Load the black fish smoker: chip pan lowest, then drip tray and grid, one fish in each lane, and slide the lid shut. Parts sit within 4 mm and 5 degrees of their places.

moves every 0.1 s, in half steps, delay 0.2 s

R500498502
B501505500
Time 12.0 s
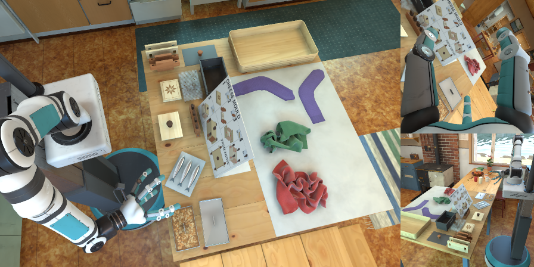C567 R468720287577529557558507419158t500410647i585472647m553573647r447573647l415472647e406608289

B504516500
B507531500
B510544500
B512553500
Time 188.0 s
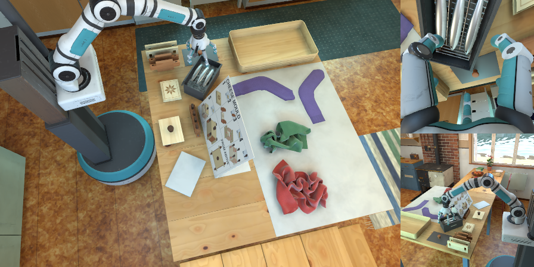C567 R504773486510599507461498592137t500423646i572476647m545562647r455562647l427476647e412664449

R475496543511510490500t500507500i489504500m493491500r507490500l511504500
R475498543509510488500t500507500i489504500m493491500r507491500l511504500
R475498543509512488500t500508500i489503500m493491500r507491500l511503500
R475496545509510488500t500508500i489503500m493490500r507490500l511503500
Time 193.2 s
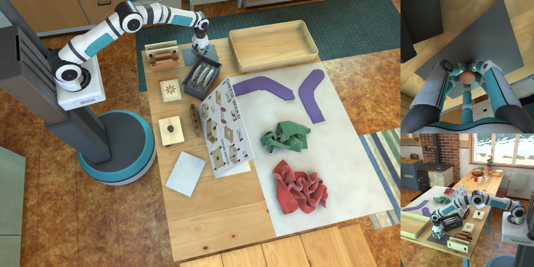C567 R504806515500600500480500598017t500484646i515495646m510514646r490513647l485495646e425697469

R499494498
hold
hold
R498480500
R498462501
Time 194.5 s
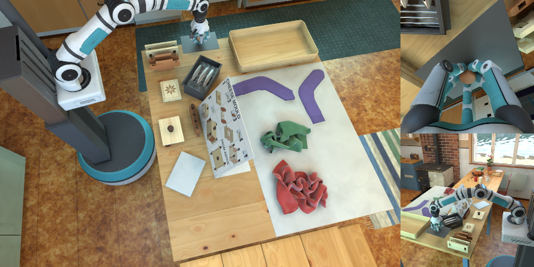C567 R502777516501600500487500599017t500484646i515495646m510514646r490513647l485495646e419683466

R483492453500536502500
R483496453500536500500
R481496452500538500500
R481496452500538500500
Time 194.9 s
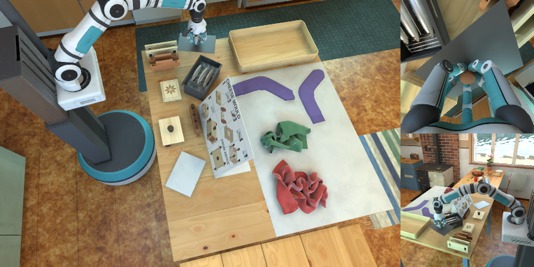C567 R498773508500600500512500599017t500485646i515495646m510514646r490514647l485495646e415674462

R483496451500536500500
R483496451500536500500
R481496452500536500500
R481496452500538502500
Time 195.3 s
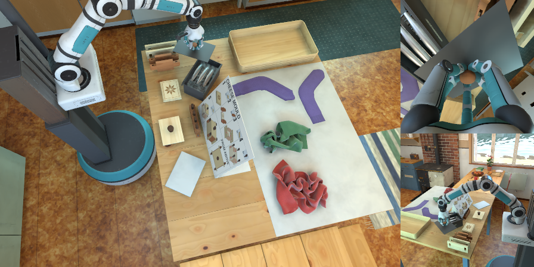C567 R495773498501600500539500592017t500485646i515495646m510514646r490514647l485495646e412667457

R483494451500538500500
R481496450500536500500
R481496450500536500500
R481496450500536500500
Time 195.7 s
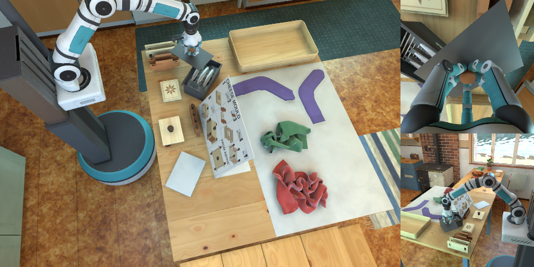C567 R491773488500600500563500578017t500485646i515495646m510514646r490514647l485495646e409662452

R481496450500536500500r513484488l516507490
R480496448500538500500
R480496448500538500500
R480496446500536500500
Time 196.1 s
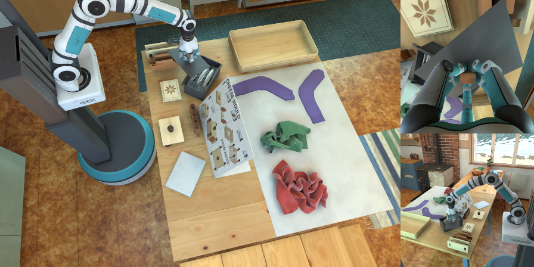C567 R487773478500600500582500558017t500485646i515495646m510514646r490514647l485495646e406658447

R480496448500536502500
R480496446500536502500
R480496446500536500500
R479496443500538500500
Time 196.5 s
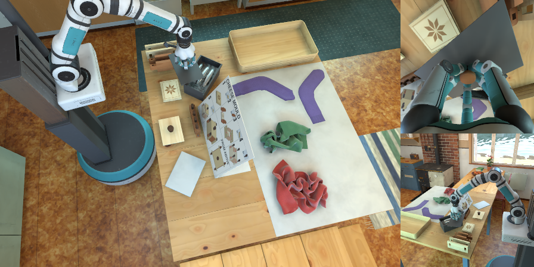C567 R483773467500600500594500533017t500485646i515495646m510514646r490514647l485496646e402654442

R479496443500538500500
R479498443500536500500
R479496443500536500500
R479496443500536500500
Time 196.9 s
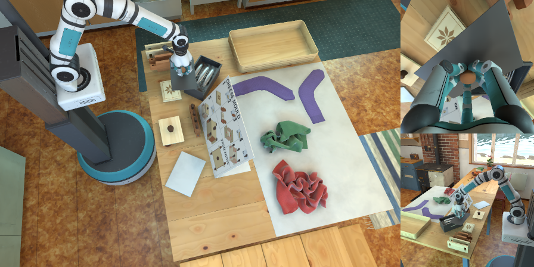C567 R479773455500600500600500506017t500485646i515495646m510514646r490514647l485496646e399651437

R481496442500536500500
R482500438498538500500
R491502428498538500500
R499506419500534500500
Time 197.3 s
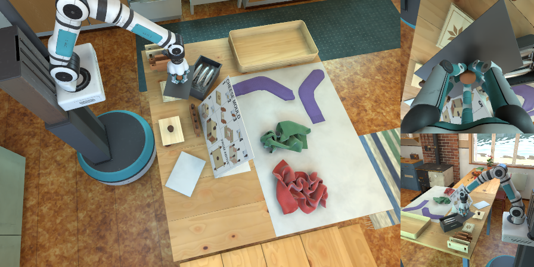C567 R475773443500600500598500479017t500485646i515495646m510514646r490514647l485496646e395648433

R519512412500528500500
R533516413498520500500
R533514430498514500500t500511494i483508490
R526510451499508498500
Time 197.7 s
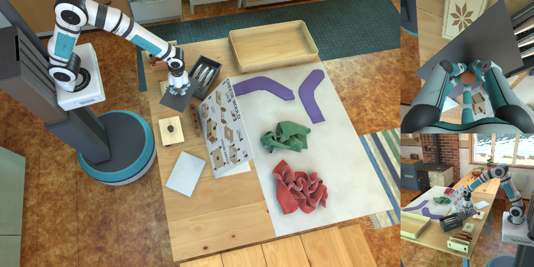C567 R477775426500600500590500457017t500485646i515495646m510514646r490514647l485496646e396648427

R512504474
R504498491
hold
hold
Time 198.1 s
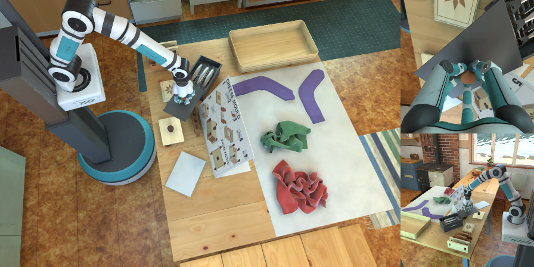C567 R482778417501600499588499452017t500485646i515496646m510514646r490514647l485496646e401652423

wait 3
R498498501
Ri483507489m487484488l515507491
hold
R498498500
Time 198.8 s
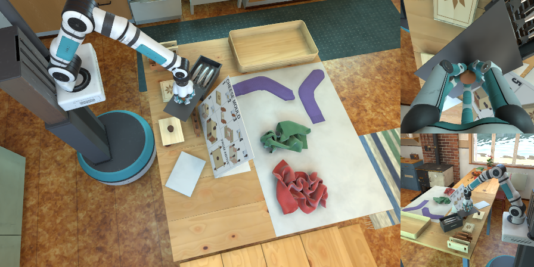C567 R482778417501600499588499452017t500485646i515496646m510514646r490514647l485496646e402652423

hold
hold
R496500499499500496500
R496502501498500491500
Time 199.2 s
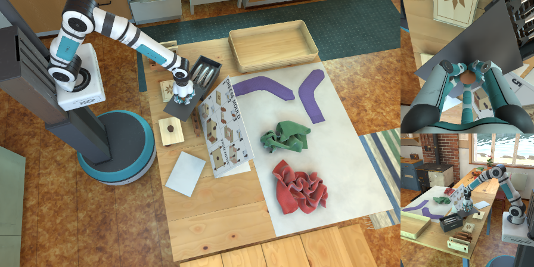C567 R482778417501600499588499452017t500485646i515496646m510514646r490514647l485496646e402652423

R496504501496500491500
R498504501494500490500
R498508501496500493500
R498508501497500495500
